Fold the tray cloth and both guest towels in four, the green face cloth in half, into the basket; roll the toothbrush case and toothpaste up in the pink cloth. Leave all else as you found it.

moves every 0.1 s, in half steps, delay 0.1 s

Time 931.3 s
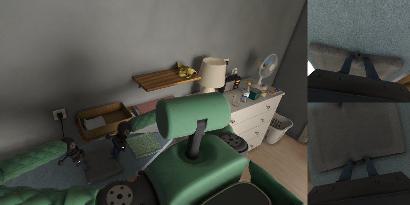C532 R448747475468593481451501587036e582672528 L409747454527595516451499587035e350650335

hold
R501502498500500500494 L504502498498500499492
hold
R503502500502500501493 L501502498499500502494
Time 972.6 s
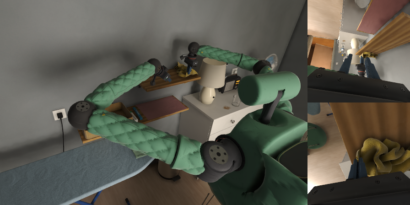C532 R579660623495600508453490588003e700624573 L532640547546563562433478571038e438618408

R487434497506500502500 L489502476501500498500
R483432496506500502500e467472499 L490504474e495512483
R481426495508498503500e466468498 L490504474501498498500
R478422493509498505500e466470498 L490502474502498497500
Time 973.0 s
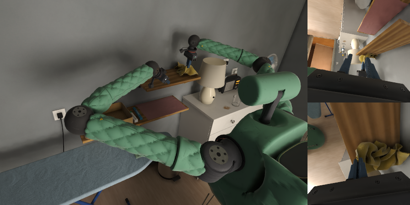C532 R576646623493599513453486587003e697618572 L529641543546563563433479571038e437620402

R476422491509500505500e463472499 L491500473504498495500
R473422492509500505500e457472499 L493502474502500494500
R473420492509498505500e460470496 L492502475502498494500
R472422490509498505500 L493502474502498494500
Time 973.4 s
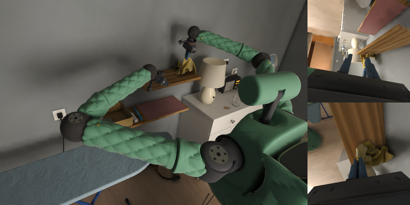C532 R570627621489597520453478585003e691609570 L526642537548559565431480569038e435623393

R473418489509498505500 L493502474504498495500
R476422488509498505500 L493502474505498494500
R474422487509498505500 L494502472503498492500
R477426484509498505500 L496504473502498494500
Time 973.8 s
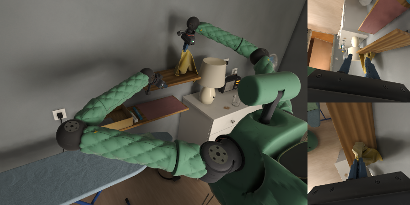C532 R564613620486596525453472583003e687603569 L524643532549555567429481568038e434626388

R482436478508498503500 L497504478502498494500
R491442470 L500506477502498491500
R495452458 L503506480500498490500
R500464449 L505508481500496490500
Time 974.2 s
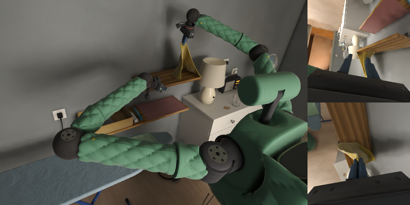C532 R560599613485595528452468582003e682595566 L523645526552551569427485566038e433631379

R504468444497500500500e488482493 L508510481502496488500
R508474442496500499500 L511510480502496488500
R509474441497500498500 L509510482500496487500
R507476439497500498500 L509512482500496487500
